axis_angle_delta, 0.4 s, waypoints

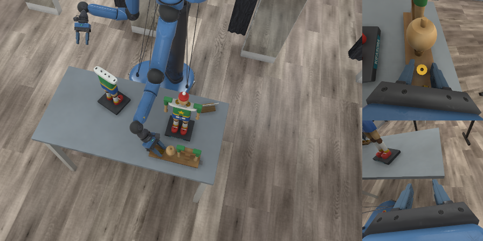R 490 -204 124, 49 67 -56, 81 -59 0, 50. L 432 698 33, -33 64 -69, 89 46 0, 42. Base. Camera 736 1212 1637, -29 -35 -89, -83 55 5

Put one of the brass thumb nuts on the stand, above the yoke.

right position: 0.1 0.0 0.0
left position: 0.0 0.0 0.1; rotation: -0.91 0.40 -0.08 0.5; gripper: 0.0
base: 0.0 0.0 0.0
